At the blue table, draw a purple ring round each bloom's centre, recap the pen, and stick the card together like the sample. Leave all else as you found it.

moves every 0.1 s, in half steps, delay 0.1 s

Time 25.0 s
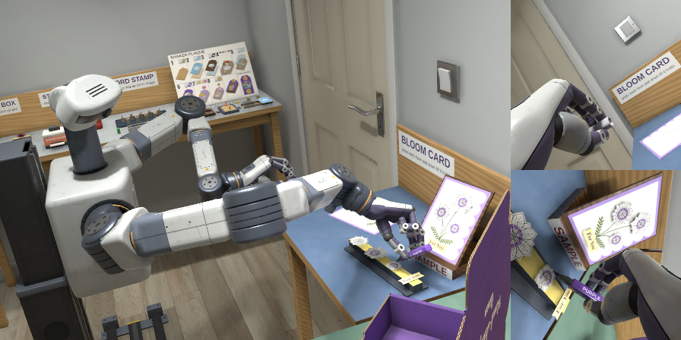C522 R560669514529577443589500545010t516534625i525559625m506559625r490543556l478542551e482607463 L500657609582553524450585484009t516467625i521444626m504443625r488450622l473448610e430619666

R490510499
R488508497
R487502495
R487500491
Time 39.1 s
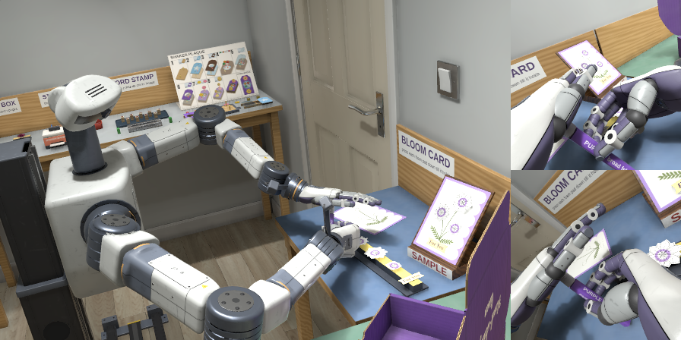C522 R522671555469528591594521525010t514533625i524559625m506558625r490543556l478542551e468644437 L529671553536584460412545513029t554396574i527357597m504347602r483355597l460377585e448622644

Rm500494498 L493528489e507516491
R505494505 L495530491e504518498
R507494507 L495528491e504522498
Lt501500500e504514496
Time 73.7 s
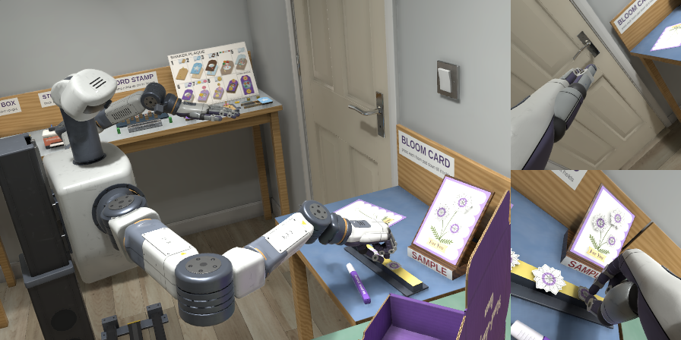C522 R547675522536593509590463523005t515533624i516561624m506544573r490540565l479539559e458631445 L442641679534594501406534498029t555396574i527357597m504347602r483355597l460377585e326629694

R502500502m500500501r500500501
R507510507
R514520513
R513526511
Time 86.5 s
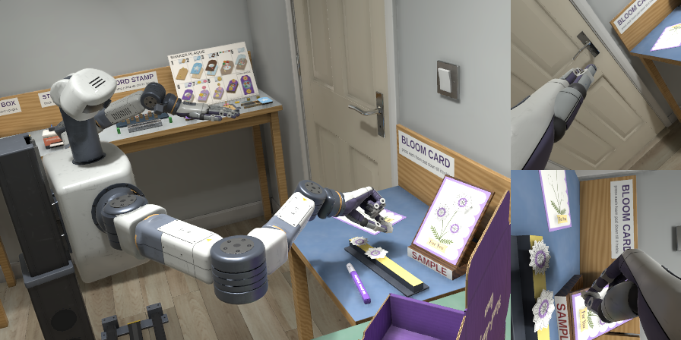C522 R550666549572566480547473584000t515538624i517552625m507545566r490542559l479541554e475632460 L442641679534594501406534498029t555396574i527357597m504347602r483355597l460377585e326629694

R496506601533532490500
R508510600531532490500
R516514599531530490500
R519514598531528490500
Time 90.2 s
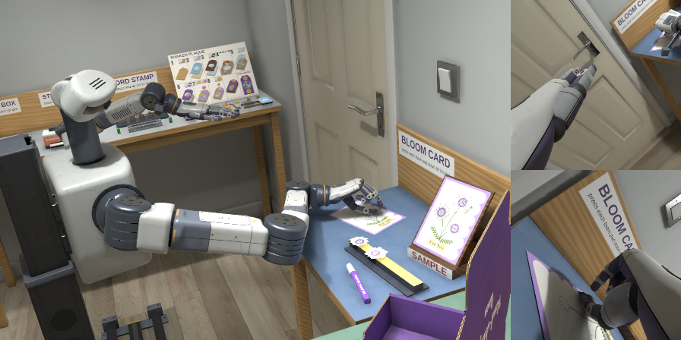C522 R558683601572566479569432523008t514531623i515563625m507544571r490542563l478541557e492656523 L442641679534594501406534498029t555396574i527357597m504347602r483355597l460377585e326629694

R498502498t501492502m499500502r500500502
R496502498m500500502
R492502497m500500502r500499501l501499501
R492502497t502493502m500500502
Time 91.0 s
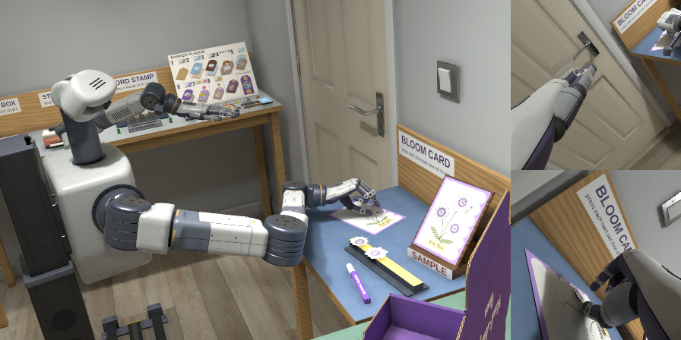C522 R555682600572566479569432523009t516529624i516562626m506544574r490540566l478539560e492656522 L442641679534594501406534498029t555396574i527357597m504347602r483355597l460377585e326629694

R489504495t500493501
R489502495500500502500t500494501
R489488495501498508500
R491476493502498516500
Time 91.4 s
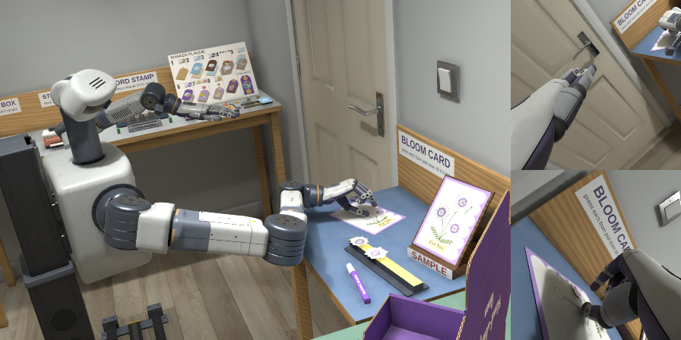C522 R553682599571568480571433523012t516526625i516562626m506544574r490540566l478539560e492655520 L442641679534594501406534498029t555396574i527357597m504347602r483355597l460377585e326629694

R499476494503494528500t499500500
R505488495507490541500t499507499
R510496497508490549500
R512498497508490551500t500506499
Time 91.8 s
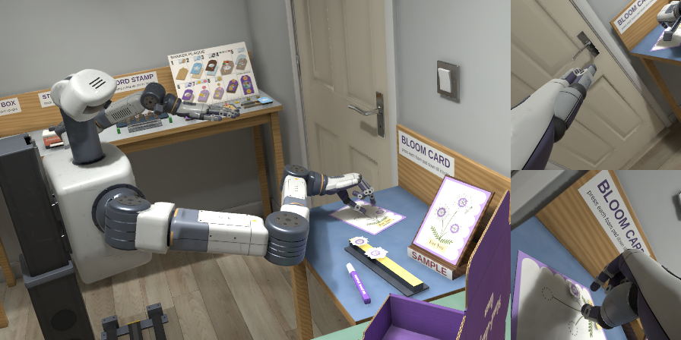C522 R553679598551585486585453525009t515529625i516562626m506544574r490540566l478539560e493651516 L442641679534594501406534498029t555396574i527357597m504347602r483355597l460377585e326629694

R510498499508488551500e505476487
R510498497508488551500e505474493
R510498497508490549500
R510502499508490547500
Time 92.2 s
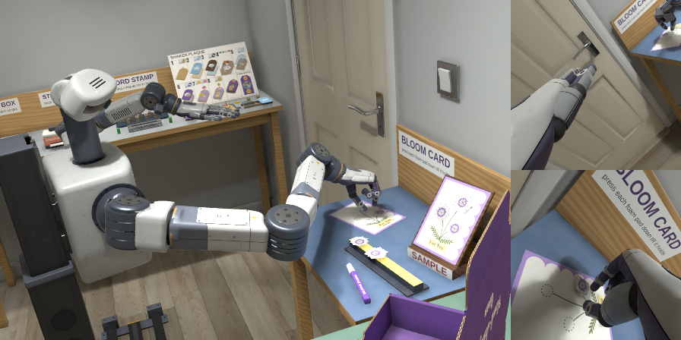C522 R553679597517598494594485530007t515531624i516562626m506544574r490540566l478539560e494646515 L442641679534594501406534498029t555396574i527357597m504347602r483355597l460377585e326629694

R508500501507490540500
R506500499505492530500
R502500500504496516500
hold
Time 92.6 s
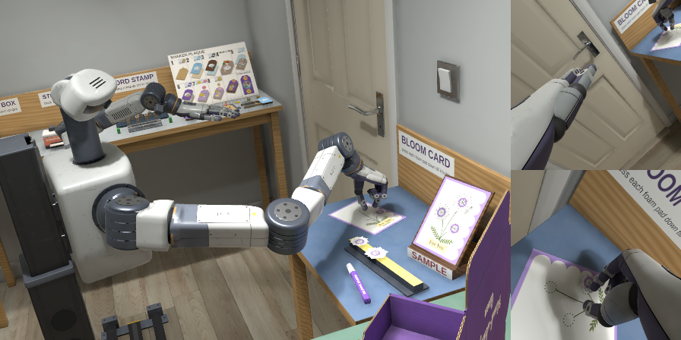C522 R554679598495600498593505536007t515531624i516562626m506544574r490540566l478539560e494645517 L442641679534594501406534498029t555396574i527357597m504347602r483355597l460377585e326629694

hold
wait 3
R502502498
hold
hold
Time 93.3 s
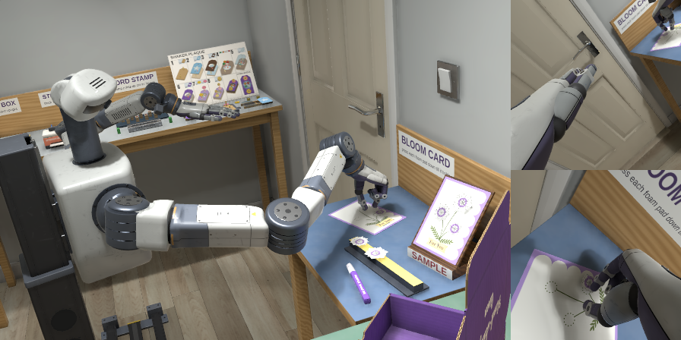C522 R554680598496600498593505535007t515531624i516562626m506544574r490540566l478539560e494645517 L442641679534594501406534498029t555396574i527357597m504347602r483355597l460377585e326629694

R500502500500500502500
hold
R502500502498500502500
R519502512495500511500
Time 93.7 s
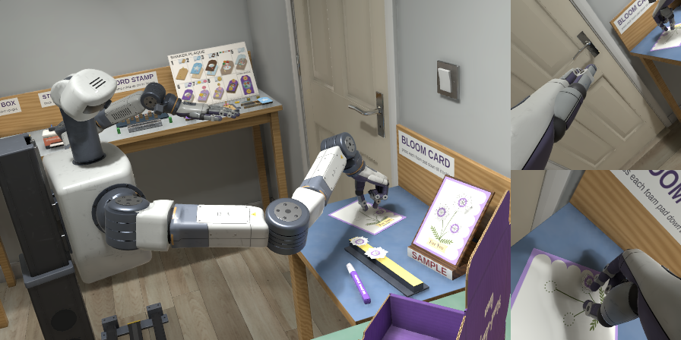C522 R554680598494600498593506535007t515531624i516562626m506544574r490540566l478539560e494645518 L442641679534594501406534498029t555396574i527357597m504347602r483355597l460377585e326629694

R537506520492500519500
R541508523492500521500
R537506520492500519500
R530504515494500517500
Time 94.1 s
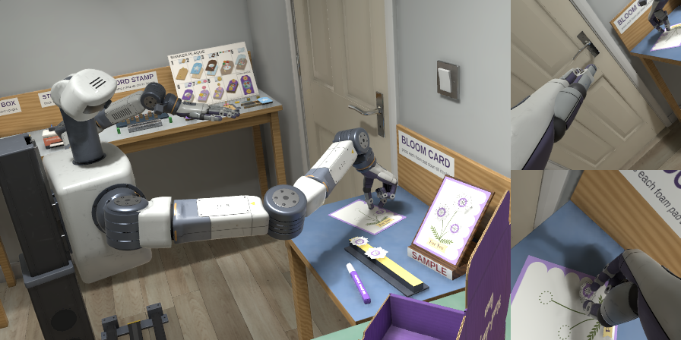C522 R560681601481598493592520535007t515531624i516562626m506544574r490540566l478539560e493639536 L442641679534594501406534498029t555396574i527357597m504347602r483355597l460377585e326629694

R517510508
R506518501498502502500
R502518496
R497512494
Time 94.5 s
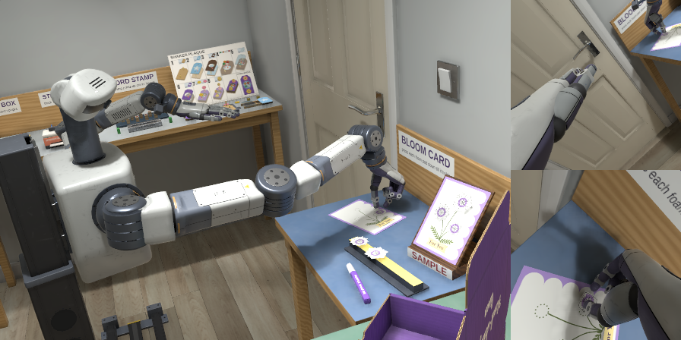C522 R563683603475596491590526534007t515531624i516562626m506544574r490540566l478539560e490637545 L442641679534594501406534498029t555396574i527357597m504347602r483355597l460377585e326629694

R493506495
R489504493
R487504491
R489504491
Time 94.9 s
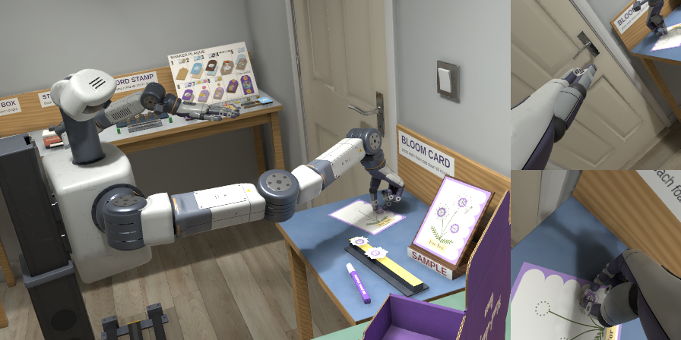C522 R561684602476597491590526534007t515531624i516562626m506544574r490540566l478539560e492639540 L442641679534594501406534498029t555396574i527357597m504347602r483355597l460377585e326629694

R491504493i499501500
R494504497
R496502498
hold
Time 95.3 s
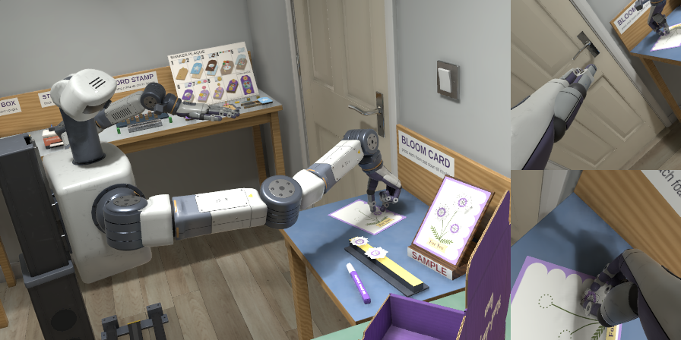C522 R560684601476597491590526534006t515532624i515562625m506544574r490540566l478539560e492640537 L442641679534594501406534498029t555396574i527357597m504347602r483355597l460377585e326629694

R502496500
R502488500500500498500
R491484495503500490500
R476486487508500481500e514520416
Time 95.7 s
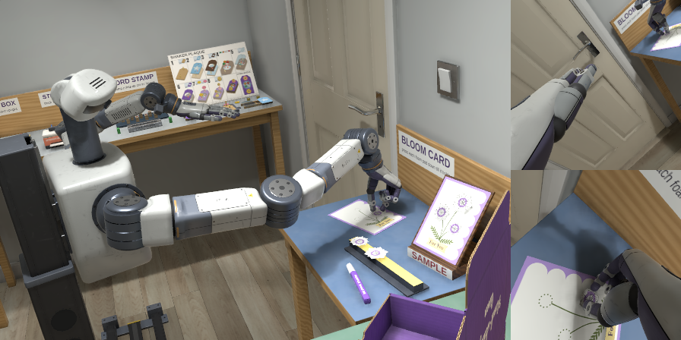C522 R560683601477597491591524534007t515532624i515562626m506544574r490540566l478539560e493640534 L442641679534594501406534498029t555396574i527357597m504347602r483355597l460377585e326629694

R465490480509500475500
R463490480509500477500
R475494489508500485500
hold
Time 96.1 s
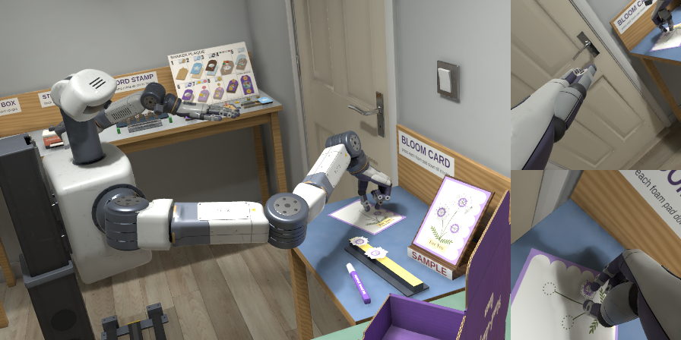C522 R554680597494600497593507535007t515532624i515562626m506544574r490540566l478539560e494645517 L442641678534594501406534498029t555396574i527357597m504347602r483355597l460377585e326629694

hold
R500500502
hold
hold
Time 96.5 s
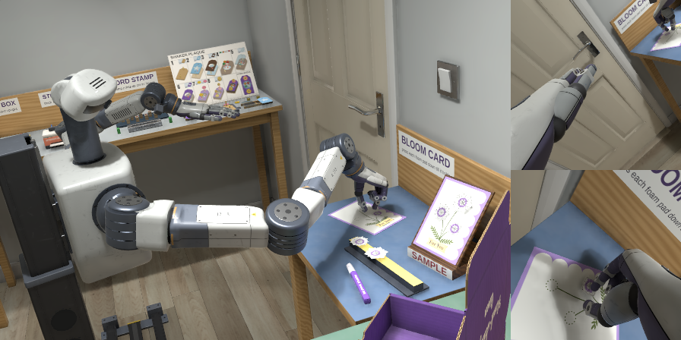C522 R553680597494600499594506535007t515532624i515562626m506544574r490540566l478539560e494645517 L442641679534594501406534498029t555396574i527357597m504347602r483355597l460377585e326629694

R500498500
R500498502
hold
hold
hold
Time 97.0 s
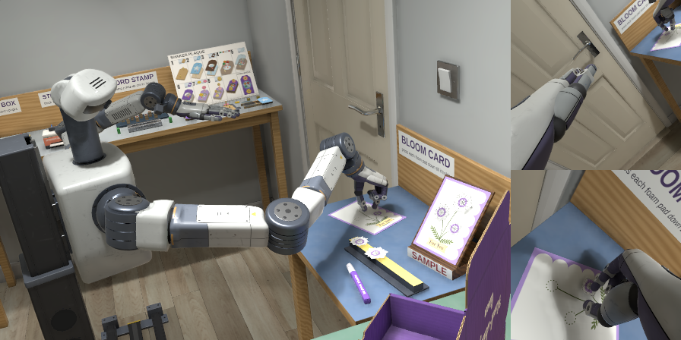C522 R553680598494600499593506535007t515532624i515562626m506544574r490540566l478539560e494645517 L442641679534594501406534498029t555396574i527357597m504347602r483355597l460377585e326629694

R506512499
R510522501
R508528501
R504524502500498498500
R500520500
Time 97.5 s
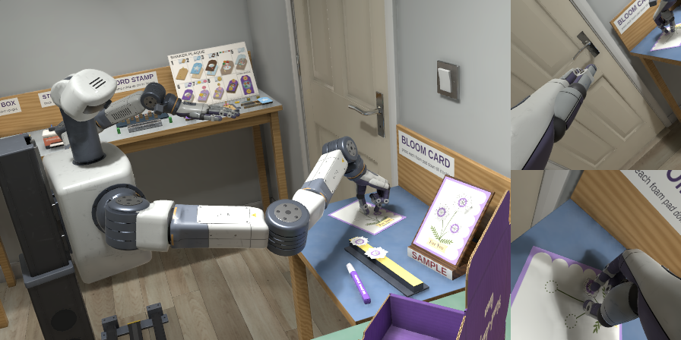C522 R555684598495600499593505535006t515532624i515562625m506544574r490540566l478539560e494647518 L442641679534594501406534498029t555396574i527357597m504347602r483355597l460377585e326629694

R498522500i500501500
R500524500
hold
Ri500503501
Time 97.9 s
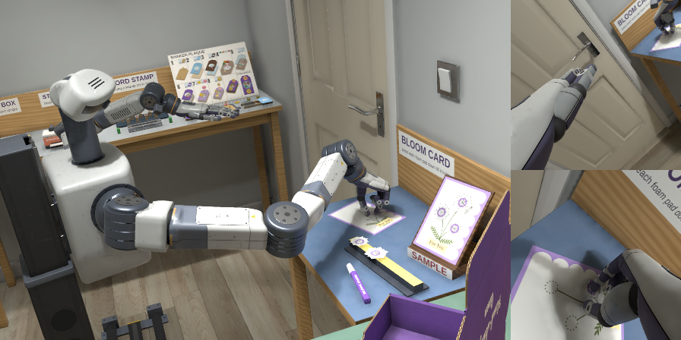C522 R555684598497600499593503536006t515532624i516560624m506544574r490540566l478539560e494647517 L442640678534594501406534498029t555396574i527357597m504347602r483355597l460377585e326629694

hold
R496520498i499504502
R498512498
R498504500498500502500
R498500498503500488500i500504501
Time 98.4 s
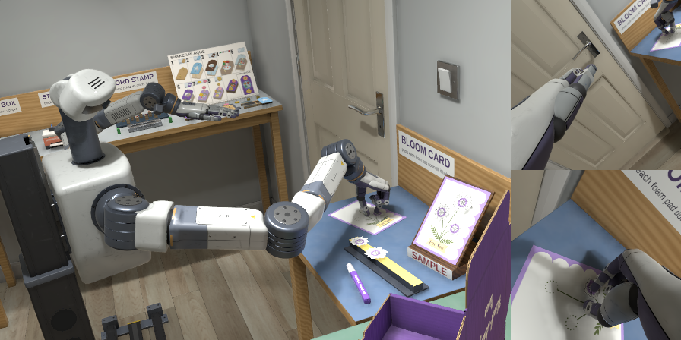C522 R555684598496600499593504536006t515532624i515561626m506544574r490540566l478539560e494647517 L442641679534594501406534498029t555396574i527357597m504347602r483355597l460377585e326629694

R496496496509500473500
R499500492514500464500
R505504491514500466500i500499499e492518453
R510506497510500479500i500498499
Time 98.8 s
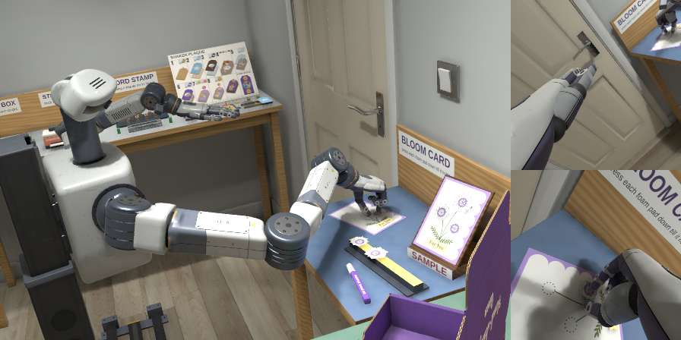C522 R556684597519598507592480535007t515532624i516564626m506544574r490540566l478539560e493651508 L442640678534594501406534498029t555396574i527357597m504347602r483355597l460377585e326629694

R511502505
R507502505500500498500
hold
Rt500499500
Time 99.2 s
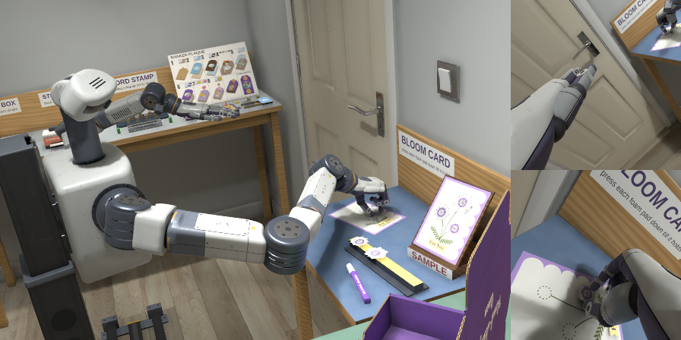C522 R557684597523597508591476534006t515532624i516563625m506544574r490540566l478539560e493651508 L442641679534594501406534498029t555396574i527357597m504347602r483355597l460377585e326629694

hold
hold
hold
R500504502
hold
Rt500499501
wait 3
R504502502t500496500i499502500
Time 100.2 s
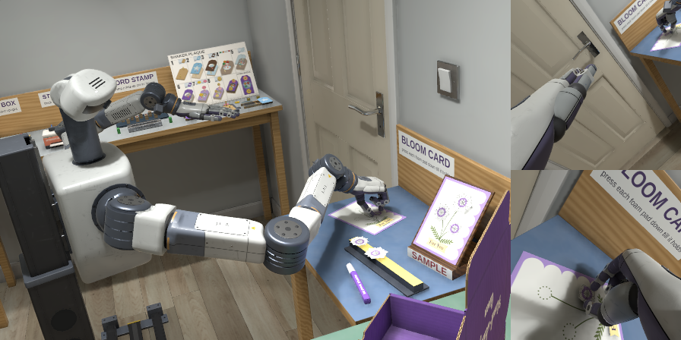C522 R557684598523597508591476534006t515532625i516563625m506544574r490540566l478539560e493651508 L442641679534594501406534498029t555396574i527357597m504347602r483355597l460377585e326629694

R504500504t500495500
R502496502
R498488498t501497500
R491468493
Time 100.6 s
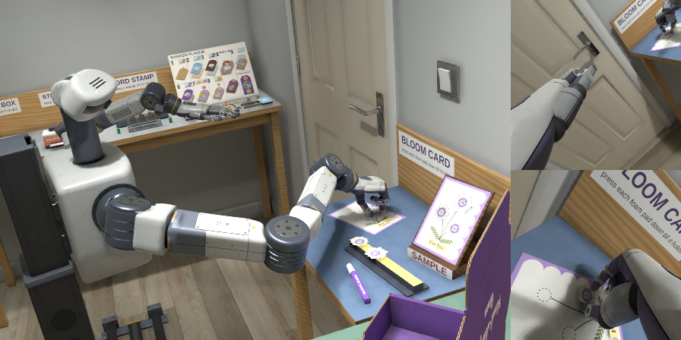C522 R558683598522597508591476535012t515528624i515564625m506544574r490540566l478539560e493651508 L442641679534594501406534498029t555396574i527357597m504347602r483355597l460377585e326629694

R484450484t500501500
R471446461502504496500t500502500
R462454434503506494500
R456472417503508492500
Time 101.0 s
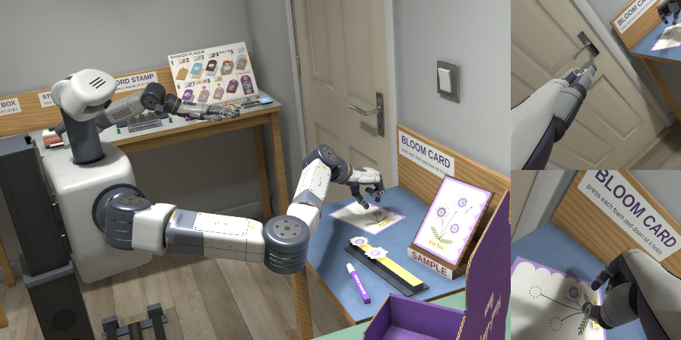C522 R552673590525596509591473532010t515529624i515564625m506544574r490540566l478539560e492648499 L442641679534594500406534498029t555396574i527357597m504347602r483355597l460377585e326629694

R455486409503510490500e475494404
R457494406503510490500
R457496404503508490500
R465496403503506492500
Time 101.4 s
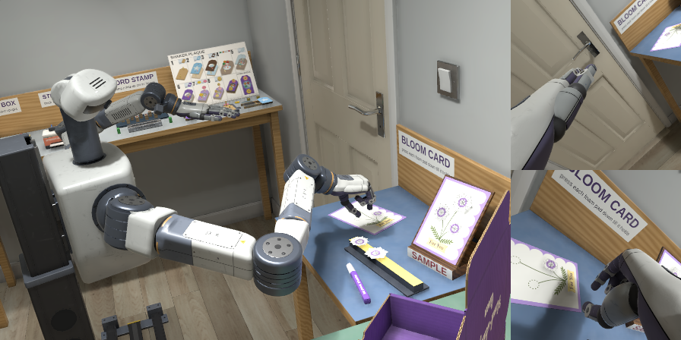C522 R543670571534594509590465525010t515529624i515564625m506544574r490540566l478539560e486647479 L442641679534594500406534498029t555396574i527357597m504347602r483355597l460377585e326629694

R473500403502506496500
R480504400
R486506401500500500500
R489508403
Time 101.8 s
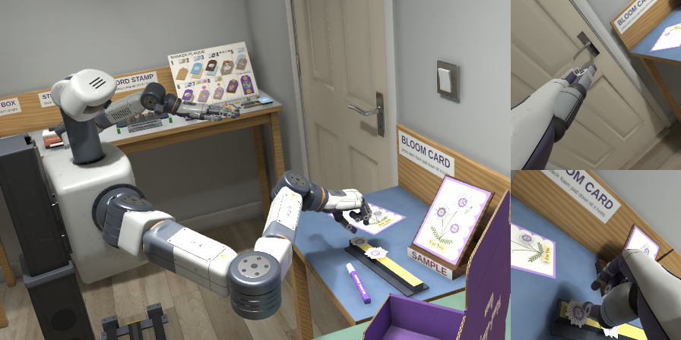C522 R539671550536593509590462523010t515529624i515564625m506544574r490540566l478539560e473643460 L442641679534594500406534498029t555396574i527357597m504347602r483355597l460377585e326629694

R490512417
R494518448
R497522478
R500516496
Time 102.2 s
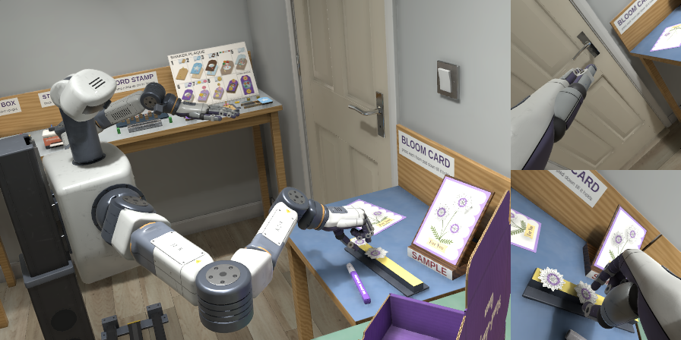C522 R537674538536593510590462523010t515529624i515564625m506544574r490540566l478539560e464639450 L442641679534594501406534498029t555396574i527357597m504347602r483355597l460377585e326629694

hold
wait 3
R502500500
R502498500
hold
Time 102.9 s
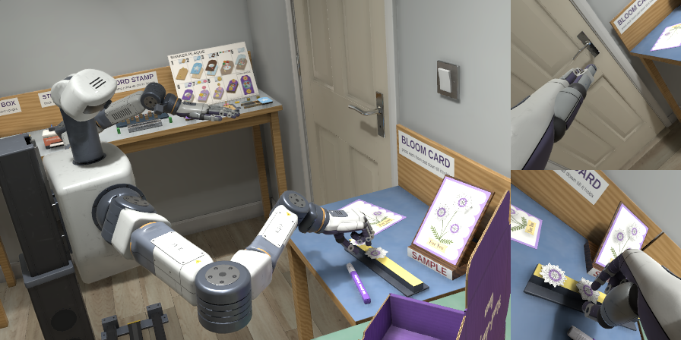C522 R537675538536593509590463523010t515529624i515564625m506544574r490540566l478539560e464639450 L442641679534594501406534498029t555396574i527357597m504347602r483355597l460377585e326629694

hold
hold
R507512507
R514522513
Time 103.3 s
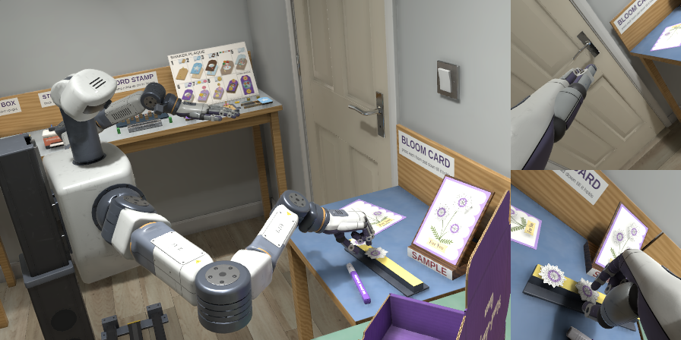C522 R538675538536593510590463523010t515529624i515564625m506544574r490540566l478539560e465640451 L442641679534594501406534498029t555396574i527357597m504347602r483355597l460377585e326629694

R514526513
R509522507
R502514504
R500506500
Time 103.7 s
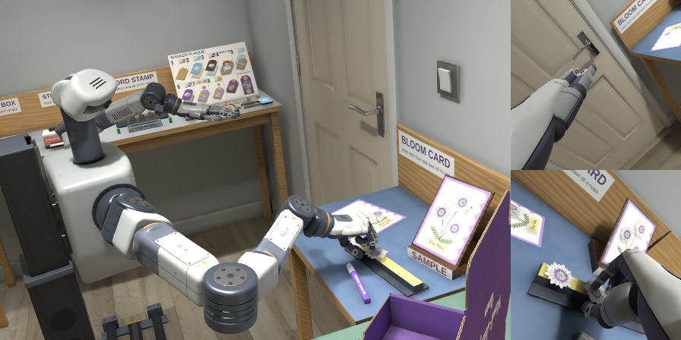C522 R540680540536593509590463523010t515529624i515564625m506544574r490540566l478539560e467642453 L442641679534594501406534498029t555396574i527357597m504347602r483355597l460377585e326629694

hold
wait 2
R502500500t500505500i501495500
R506500501
R508500501t500505500i501495500
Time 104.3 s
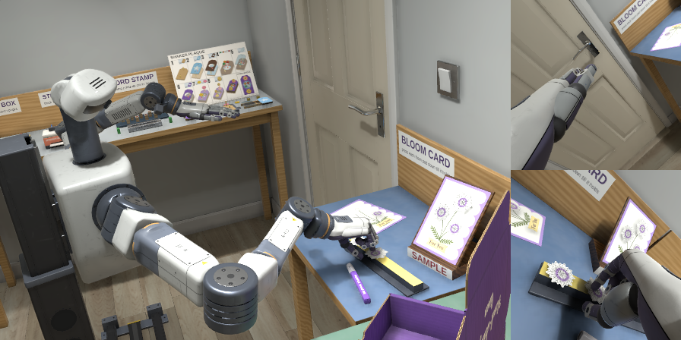C522 R540680540536593509590463523007t515531625i516562626m506544574r490540566l478539560e467642453 L442641679534594501406534498029t555396574i527357597m504347602r483355597l460377585e326629694

R506498501t500505500i501495500
R506498501t500505500i500495500
R508496501t499505500i500495500
Rt499505500i500495500
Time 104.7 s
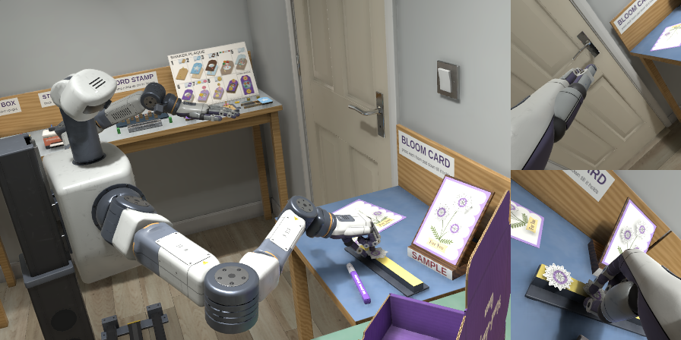C522 R541679540536593510590463523000t516537625i516556626m506544574r490540566l478539560e467642453 L442641679534594501406534498029t555396574i527357597m504347602r483355597l460377585e326629694

R502496500t500502499i501498499
Rt500506498i501495498m500500498r500500499l501501499
Rm500500497r500500497l501500497
Rt500507498i500495498m500500497l501500497
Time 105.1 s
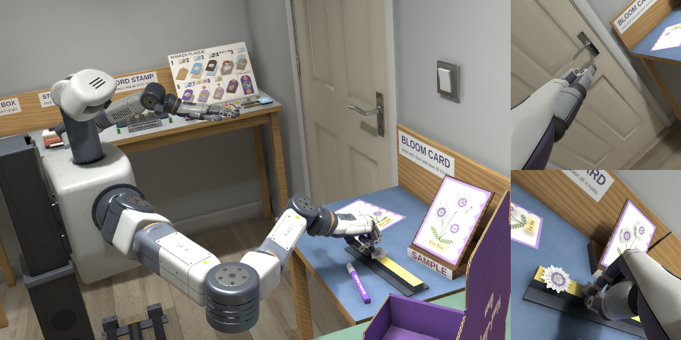C522 R542679540536593509590463523000t515539624i517552625m506544573r490540566l479539559e467642453 L442641679534594501406534498029t555396574i527357597m504347602r483355597l460377585e326629694

Rm500500497r500500497
Rm500500497r500500497l500500497
Rm500500497
Rt501507497i501495498m500500497r500500497l501501498
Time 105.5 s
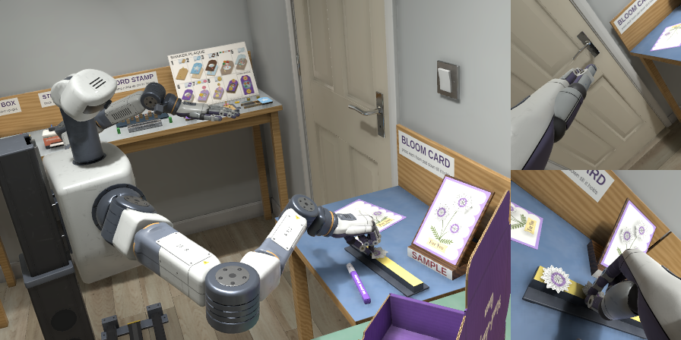C522 R542679540536593509590463523000t515540624i517551625m506544569r490540562l479539555e467642453 L442641679534594501406534498029t555396574i527357597m504347602r483355597l460377585e326629694

R500498500i501494498m500500497r500501497l501501498
R500496500m500500497
R500492500t500507498m500500497r500501498l500501498e502492502
R500492500t500509498i501493498r500501498e502492502
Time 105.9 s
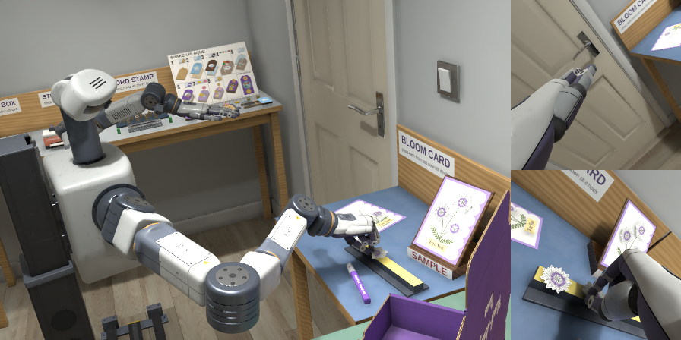C522 R542679540536593509590463523000t515540624i517551625m506544565r490541559l479540553e468642453 L442641679534594501406534498029t555396574i527357597m504347602r483355597l460377585e326629694

R498490500t501510497i502492497m500501498e500496500
R498488500t502512495i502491496l500501499e500496500
R498484500t502514495i502490496r499501499
R498482500t502514495i501489496
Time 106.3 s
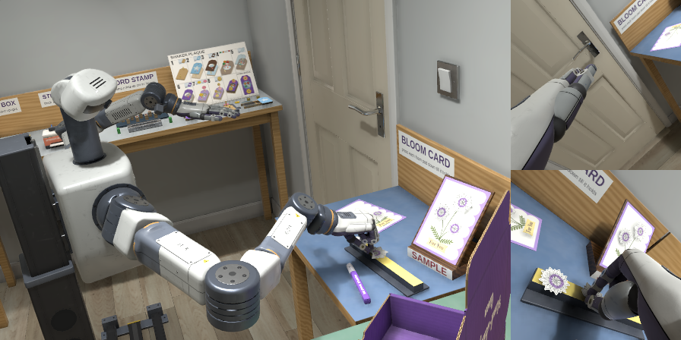C522 R542677540536593510590462523000t515540624i518550625m506545563r490542557l479541551e468641453 L442641679534594501406534498029t555396574i527357597m504347602r483355597l460377585e326629694

R500480502i501489495
R500476500t502512496r500501499
R500472500
R500472500
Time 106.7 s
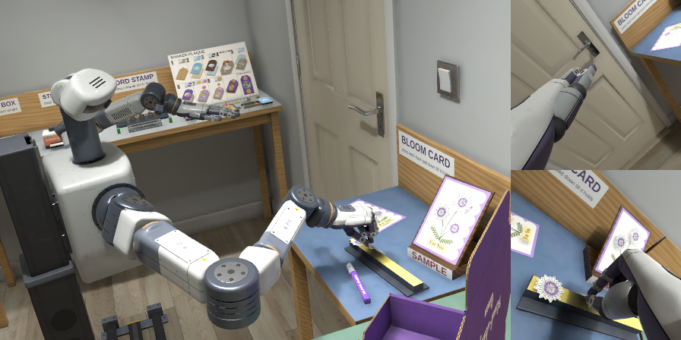C522 R542672540536593510590463523000t514541624i517551625m506545563r490543556l478542551e468640453 L442641679534594501406534498029t555396574i527357597m504347602r483355597l460377585e326629694

R500482500
R500494500
Rt504513495
hold
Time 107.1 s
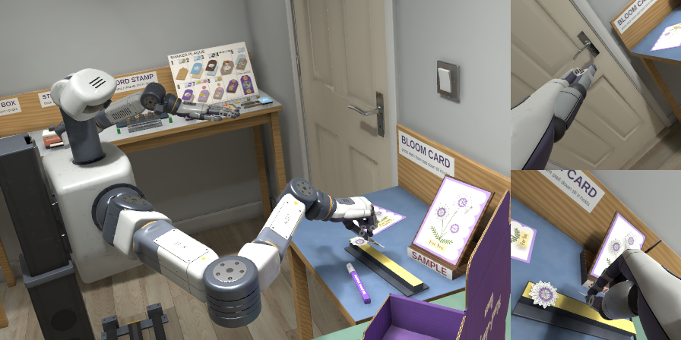C522 R542669540536593509590463523000t514541624i517551625m506545563r490543556l478542551e468639453 L442641679534594501406534498029t555396574i527357597m504347602r483355597l460377585e326629694

R500498504
R497490523500494500500
R495482547500486500500
R497484577500474500500
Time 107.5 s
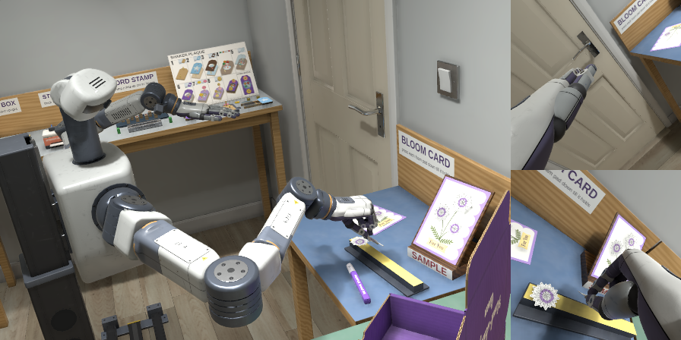C522 R541667543536593511589463526000t514541624i517551625m506545563r490543556l478542551e470640456 L442641679534594501406534498029t555396574i527357597m504347602r483355597l460377585e326629694

R499492599500462500500
R503500608500456500500e542510551
R505502608500458500500
R505502610500464500500
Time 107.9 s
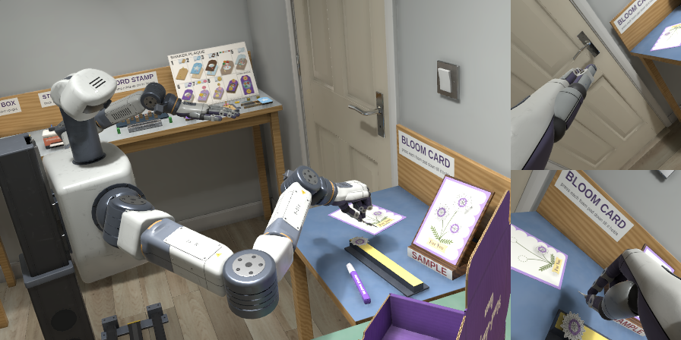C522 R541666564532593519579463549000t514541624i517551625m506545563r490543556l478542551e479643467 L442641679534594501406534498029t555396574i527357597m504347602r483355597l460377585e326629694

R505504610500470500500
R509506610502474500500
R509506612502474500500
R509506610500474500500
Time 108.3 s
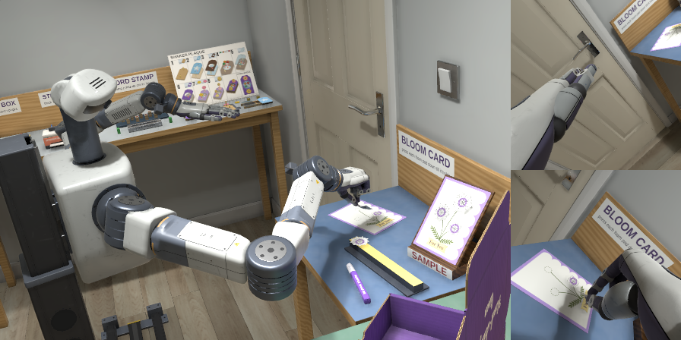C522 R543667588526593526567463565000t514541624i517551625m506545563r490543556l478542551e488646484 L442641679534594501406534498029t555396574i527357597m504347602r483355597l460377585e326629694

R508506608500474498500e528500587
R508514600502478498500e521500580
R506526584502482500500
R504532550502488500500
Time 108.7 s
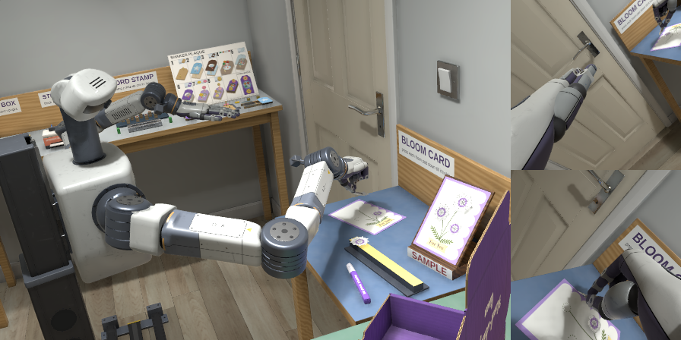C522 R544670610522593530554463576000t514541624i517551625m506545563r490543556l478542551e493646502 L442641679534594501406534498029t555396574i527357597m504347602r483355597l460377585e326629694

R502532516
R500520498
hold
hold
